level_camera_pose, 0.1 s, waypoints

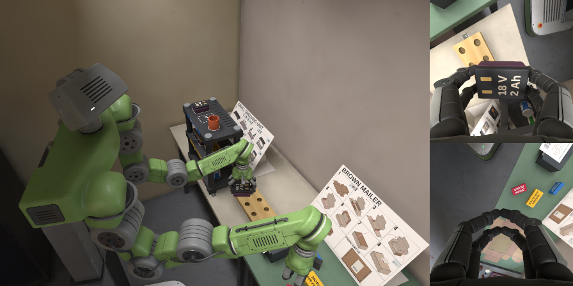R 217 862 442, 0 100 0, 63 0 77, 0, tips 18 -8 146, 18 5 146, -18 6 145, -18 -7 146. L 101 1067 985, 1 100 0, -100 1 5, 75, tips 19 46 147, 18 -46 146, -18 -45 147, -18 46 146. Base. Camera 2022, -2 62 78, 100 3 0
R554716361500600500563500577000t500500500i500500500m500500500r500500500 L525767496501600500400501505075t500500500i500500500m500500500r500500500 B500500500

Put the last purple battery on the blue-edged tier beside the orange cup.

R554715361t500502499i500496499m500497499r500503498 L525754505500600500400500497062t500481498i500529496m500528496r500469495
